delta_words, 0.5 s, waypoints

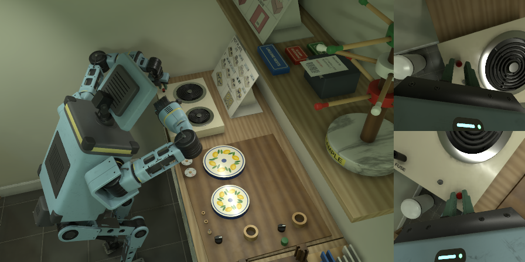R -190 1332 1385, 17 94 30, 86 1 -51, 14. L -272 1321 1706, 10 94 33, 97 -1 -26, 24. Base. Camera 1420, -4 70 71, 100 6 0

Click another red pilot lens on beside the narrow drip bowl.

R up 2 tipaway 0 close 14 L left 15 down 5 away 10 tipaway 0 B500500500
